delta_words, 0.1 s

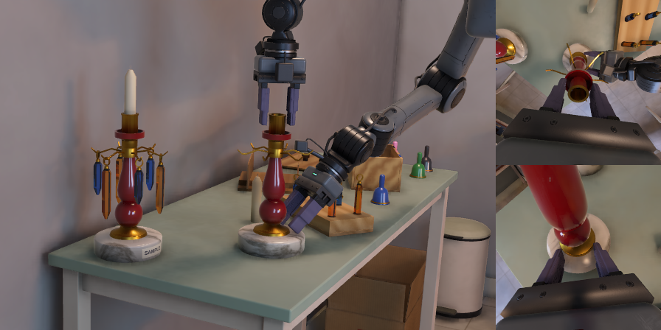R 105 463 1577, -62 73 -28, -41 0 91, 56. L 69 248 1562, 0 100 0, 98 0 21, 46. Base. Camera 518, 1 22 98, 100 -4 0

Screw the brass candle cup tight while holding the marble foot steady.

R down 8 tipaway 0 L near 1 ccw 26 B500500500
